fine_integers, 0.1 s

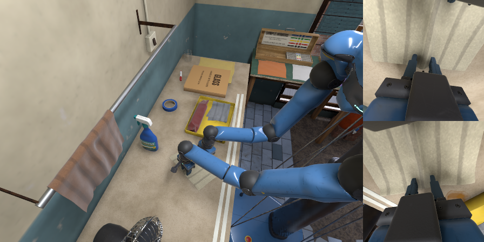R 487 -75 855, 6 7 -100, 78 -62 0, 34. L 569 28 855, -2 -2 -100, -78 62 0, 34. Base. Camera 455 525 1845, 18 -64 -75, -97 -26 -1
48703,-7476,85501,-27922,-13507,-1287,3446,56888,2843,85488,13508,-28056,144,3385,0,0,0

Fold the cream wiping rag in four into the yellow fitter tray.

48728,-7505,85186,-27909,-13504,-1256,2602,56902,2947,85158,13512,-28068,161,2659,6,-5,3
